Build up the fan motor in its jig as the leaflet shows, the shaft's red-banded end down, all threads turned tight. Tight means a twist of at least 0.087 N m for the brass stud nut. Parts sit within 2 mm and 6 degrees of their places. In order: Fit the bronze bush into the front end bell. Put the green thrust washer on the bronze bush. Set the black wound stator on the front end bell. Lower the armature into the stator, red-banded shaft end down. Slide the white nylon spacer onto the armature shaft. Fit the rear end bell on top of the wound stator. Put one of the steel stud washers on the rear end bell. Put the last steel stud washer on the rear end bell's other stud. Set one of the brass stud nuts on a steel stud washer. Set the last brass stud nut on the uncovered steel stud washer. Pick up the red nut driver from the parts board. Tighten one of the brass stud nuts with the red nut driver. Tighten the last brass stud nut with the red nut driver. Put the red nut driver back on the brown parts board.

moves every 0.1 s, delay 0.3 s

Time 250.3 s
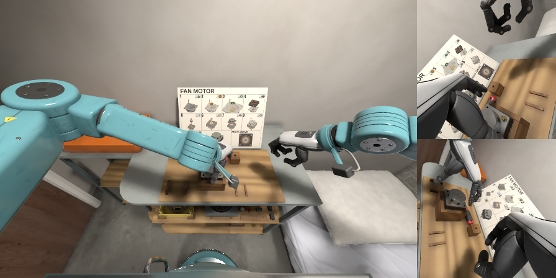C546 R560593315500600500438500579005t517532607i518561608m507543574e631535252 L512604316500600500448500414096t515512623i524395625m506394625e429539310 E500547

R538500499 L474505526500490500500t500486501i500509499m500513500
R534500500 L468511531500486500500i500510500m500512500
R525500500 L467514533500484500500i500512500m500512500e483504495
R514501500 L467517533500483500500t500497498i500513500m500512500
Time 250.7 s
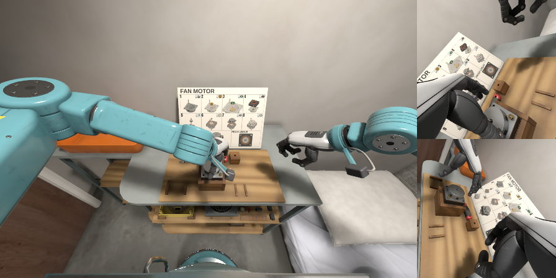C546 R569593315500600500438500579005t517532607i518561608m507543574e633537244 L508602321500600500452500412089t515507624i524404626m506402625e425538309 E500547

L468519532501482501500t500492500i500511500m500512500
L471526529500482501500t500488500i500512500m500512500
L475532525500484500500t500488500i500512500m500512500
L482535517501487500500t500489500i500512500m500512500
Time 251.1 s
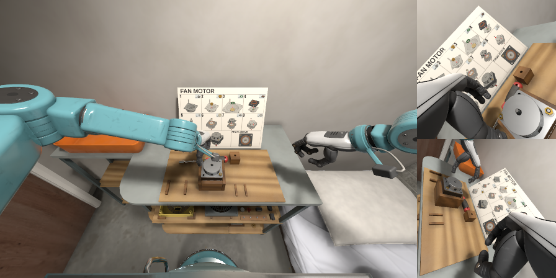C546 R580593315500600500438500579005t517532607i518561608m507543574e634539236 L495607335501600499472500404063t515496624i524418625m506417625e417541308 E500547

L489533510501490500500t500490500i500505500m500505500e506519499
L496527504500494500500t500490500i500505500m500505500e507514500
L499519501500497500500t500489500
L500510500t500498499i500504499m500503499
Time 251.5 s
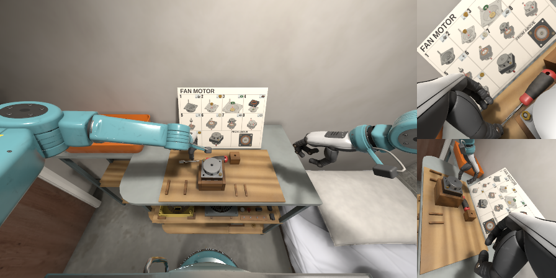C546 R580593315500600500438500579005t517532607i518561608m507543574e634539236 L485620345500600499495500400035t515483624i524432626m506432625e415549306 E500547

Lt500499500i500501500m500501500
Lt500499500
Lt500494499i500502500m500502500
L500501500t500498500i500499500m501500500
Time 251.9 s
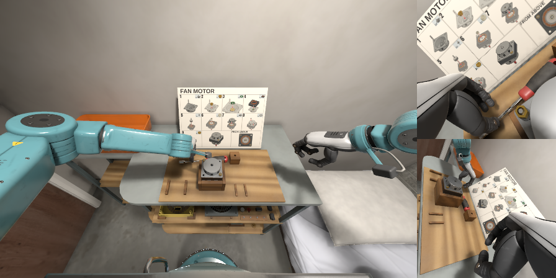C546 R580594315500600500438500579005t517532607i518561608m507543574e634539236 L484629347500600499501499400020t516472624i524437625m506437625e417554306 E500547

L500508499t500498500i500501500m500501500
L500515499i500499500m500499500
L501517499
L500516500i500499500
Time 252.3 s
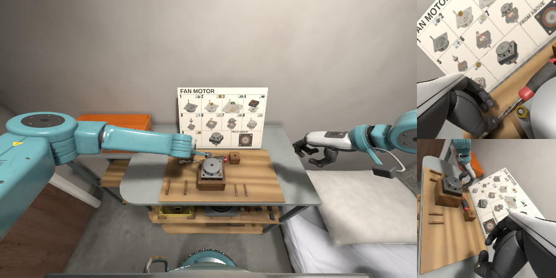C546 R580593315500600500438500579005t517532607i518561608m507543574e634539236 L484629347500600500501500400016t515469624i524439625m506438625e417554306 E500547

L500513500
L500509500
L500505500
hold
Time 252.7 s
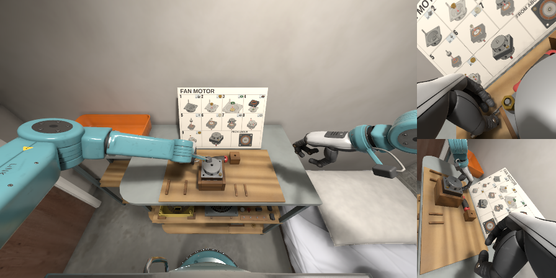C546 R580593315500600500438500579005t517532607i518561608m507543574e634539236 L484635346500600500501500400017t516469624i524438625m506437625e419558306 E500547

hold
hold
Lt500496500i500505500m500504500
hold
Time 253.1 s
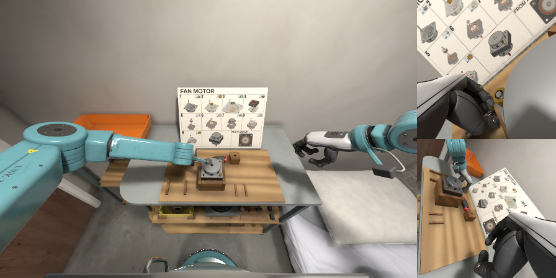C546 R580593315500600500438500579005t517532607i518561608m507543574e634539236 L484638346500600500501500400017t516469624i524437625m506437625e419560305 E500547

Lt500496500i500505500m500505500
Lt499496500i500505500m500505500
Lt499496500i500505500m500505500
Lt500496500i500506500m500505500
Lt500499500i500502500m500501500
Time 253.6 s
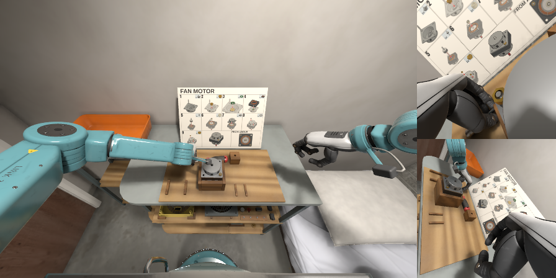C546 R580593315500600500438500579005t517532607i518561608m507543574e634539236 L484638346500600500501500400008t516465624i524442626m506442625e419560305 E500547

Lt501491497i499504498m500503498
Lt502483493i498507496m500506496
Lt502478491i497510495m499509495
Lt502480492
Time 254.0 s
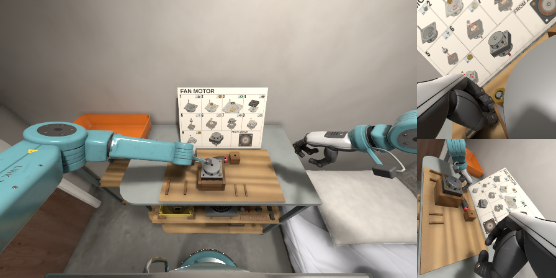C546 R580593315500600500438500579005t517532607i518561608m507543574e634539236 L484638346500600500501500400004t515465625i524446626m506445626e419560305 E500547

Li498510496
hold
hold
L500499501501498500500
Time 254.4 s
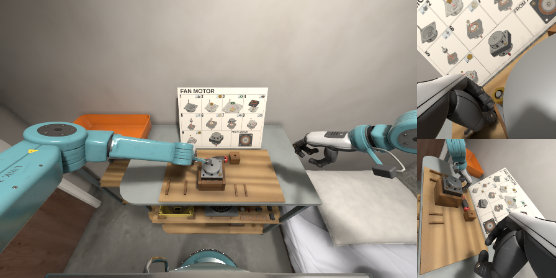C546 R580593315500600500438500579005t517532607i518561608m507543574e634539236 L484638346500600500501500400001t515461624i523446625m506445625e419560305 E500547

L500499501501496500500
L500499502500494500500e506498502
L500499503500493500500
L499499503500493501500
